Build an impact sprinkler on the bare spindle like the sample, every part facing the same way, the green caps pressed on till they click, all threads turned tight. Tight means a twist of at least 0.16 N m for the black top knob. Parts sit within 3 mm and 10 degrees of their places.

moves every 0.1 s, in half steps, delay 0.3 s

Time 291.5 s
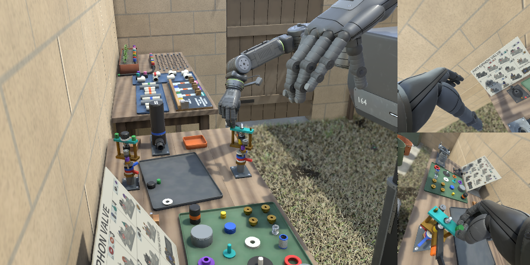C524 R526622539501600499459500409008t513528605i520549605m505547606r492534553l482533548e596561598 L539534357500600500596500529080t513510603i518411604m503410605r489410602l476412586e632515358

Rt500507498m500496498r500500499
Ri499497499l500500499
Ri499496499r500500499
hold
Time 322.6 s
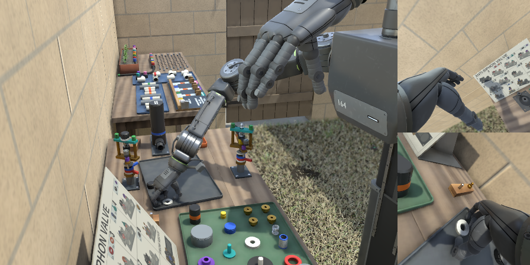C524 R471668490500600500415500447028t513512591i513567591m505537562r492534556l482533550e531583550 L525535353500600500596500529080t513510603i518411604m503410605r489410602l476412586e618515355

Rt501505500i501495500
hold
R504500501t501503500i501495500
Ri500495500
Rt500501500i500495500
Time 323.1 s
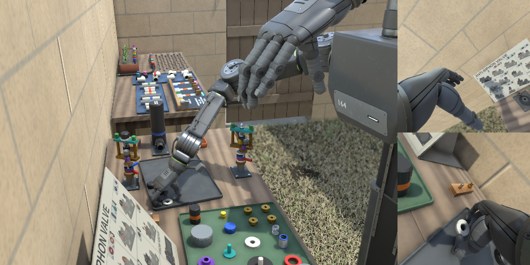C524 R471669490500600500415500447023t513515591i514564591m505537562r492534556l482533550e531584550 L525535353500600500596500529080t513510603i518411604m503410605r489410602l476412586e618515355

Rt499496500i500495501
Rt500499500i500499500
Rt500503499i500498499m500500499r500500499
Rt501508499i501495498m500500497r500500497l501500498
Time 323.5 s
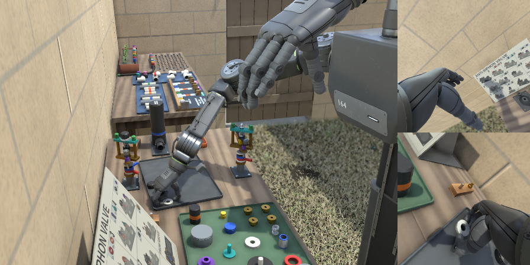C524 R471669490500600500415500447018t514517591i514558591m505537562r492534556l482533550e531584550 L525535353500600500596500529080t513510603i518411604m503410605r489410602l476412586e618515355

R502498500t501508498i501494498
R502490500m500500497
R504480503t500507498i501493498m500500497r500500498l501500498
R507464505500498500500r500500498
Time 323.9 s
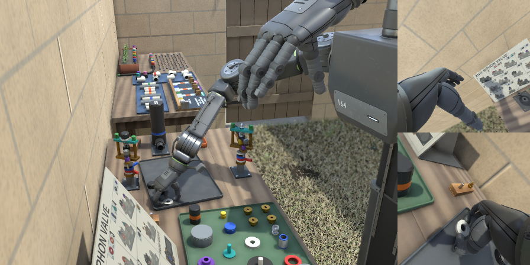C524 R471669490500600500415500447017t514517591i514557591m505537560r492534554l482533549e531584550 L525535353500600500596500529080t513510603i518411604m503410605r489410602l476412586e618515355

R512448510500494500500i501492497m500500497r500500498l500500498e502464527
R521426518500490500500e505448541
R530408525500484500500m500500498r500500498l500500498e513434555
R541388535500478500500t500505498m500500498r500500498e526424571
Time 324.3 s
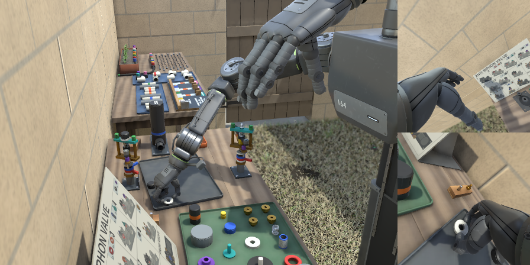C524 R471665490500600500416500446016t514519591i514557592m505537557r492533552l483533546e532582551 L525535353500600500596500529080t513510603i518411604m503410605r489410602l476412586e618515355

R550370541500474500500e535420577
R557360546500472500500
R563356549498470498500m500501499r500501499l500501499
R573364557498470498500
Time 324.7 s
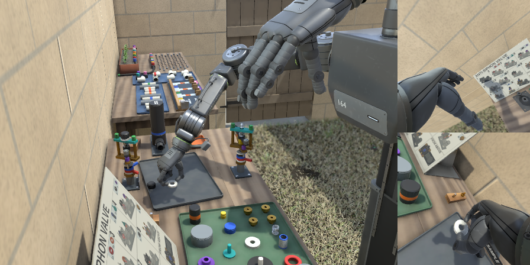C524 R476650494500600500421500439016t514519591i514557592m505537554r492533549l482533544e534573560 L525535353500600500596500529080t513510603i518411604m503410605r489410602l476412586e618515355

R586378567498470498500
R602408582500470498500
R614440595500468498500r499501499l500501499
R623468600500468498500
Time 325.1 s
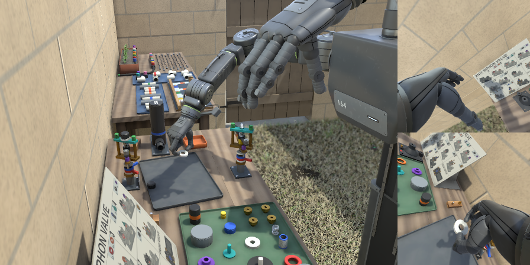C524 R485628502499600500431499427016t514519591i514557592m505538553r492534548l482534544e543562574 L525535353500600500596500529080t513510603i518411604m503410605r489410602l476412586e618515356

R624486603500470498500
R620496596500472498500
R608498590500474498500t499505498r500501499
R594498577500476498500e618512522
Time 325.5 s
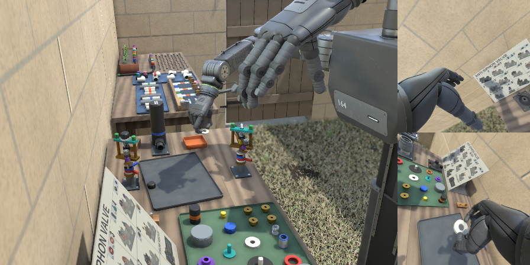C524 R503618517499600500444499417016t514519591i514557592m505538553r491535548l482535543e563560588 L525534353500600500596500529080t513510603i518411604m503410605r489410602l476412586e618515356

R582500567500480498500
R566500554498484498500
R554500542498488498500
R534500528
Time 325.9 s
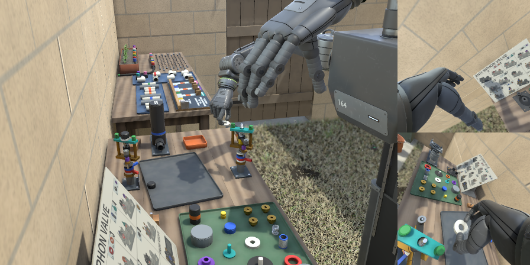C524 R520618531499600500456500410016t514519591i514557592m505538553r491536547l482535543e586561595 L525534353500600500596500529080t513510603i518411604m503410605r489410602l476412586e618515356

hold
R507500505
hold
hold
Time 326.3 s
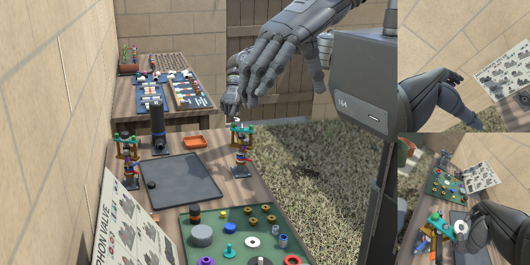C524 R528618538500600499462499407016t514519591i514557592m505538553r491536547l482535543e598563596 L525534353500600500596500529080t513510603i518411604m503410605r489410602l476412586e618515355

hold
R511500498500498498500
R519502493501498494500
R526502490501498492500
R526504490501500492500
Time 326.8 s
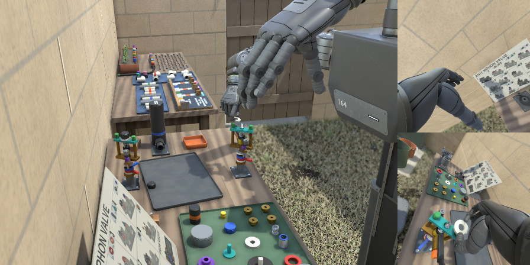C524 R528618538500600499462499407016t514519591i514557592m505538553r491536547l482535543e599563596 L524535353500600500596500529080t513510603i518411604m503410605r489410602l476412586e618515355

R522504492501500494500
R515506494
R509508497
R504510499
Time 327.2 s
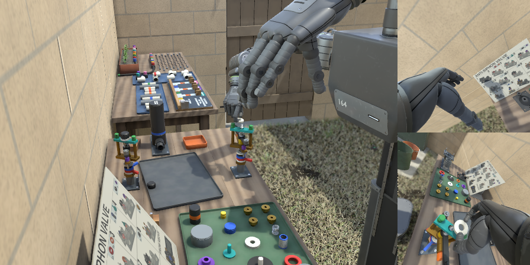C524 R531619537504600500463501407016t514519591i514557592m505538553r491536547l482535543e599562596 L525534353500600500596500529080t513510603i518411604m503410605r489410602l476412586e618515355

R504510501
R502512500
R502514500
R502516500
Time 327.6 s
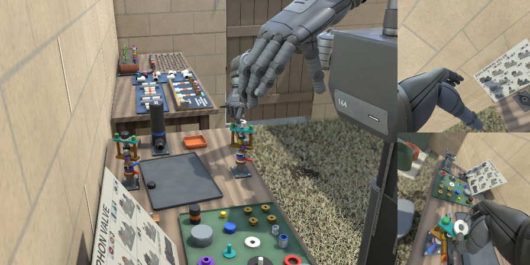C524 R533620536505600500463502407016t514519591i514557592m505538553r491536547l482535543e599562596 L525534353500600500596500529080t513510603i518411604m503410605r489410602l476412586e618515355

R502518500
R502518500
hold
hold
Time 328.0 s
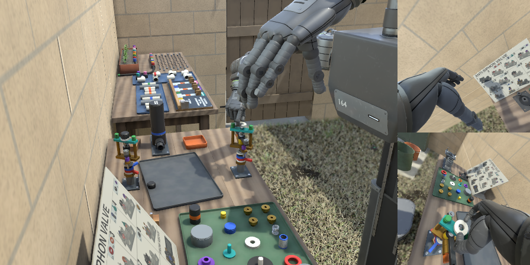C524 R533622536505600500463502407016t514519591i514557592m505538553r491536547l482535543e599562596 L525534353500600500596500529080t513510603i518411604m503410605r489410602l476412586e618515355

hold
hold
Rt499504498i501494498
Rt500501499i501498499
